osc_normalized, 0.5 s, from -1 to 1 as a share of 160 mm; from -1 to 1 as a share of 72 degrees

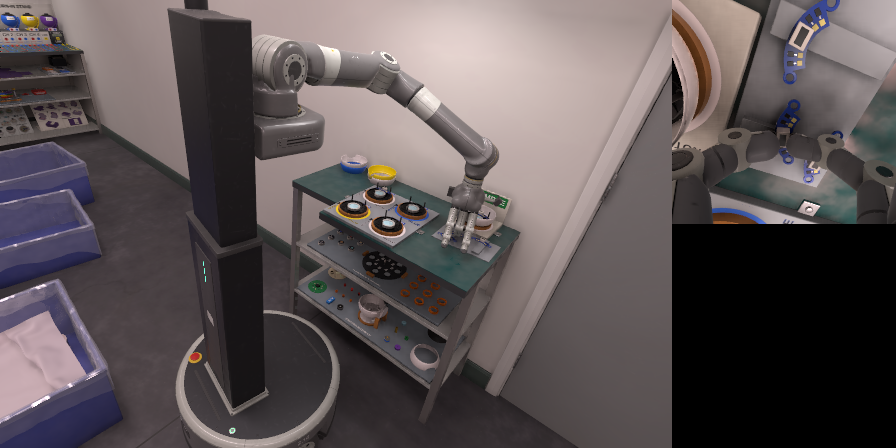R 614 -264 23, 1 0 -100, -85 -52 -1, 5, tips 0 -16 158, 30 121 160, 0 12 160, -30 124 157. Base. Camera -406 -824 674, 55 65 -53, 79 -60 9

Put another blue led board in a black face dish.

[-0.161, 0.161, 0.148, -0.001, 0.002, -0.046, 1.00, 0.000, 0.013, -0.002, 0.000, -0.031, 0.028, 0.000, -0.008, 0.000, 0.000, -0.051, 0.044, 0.000, 0.000, 0.000]
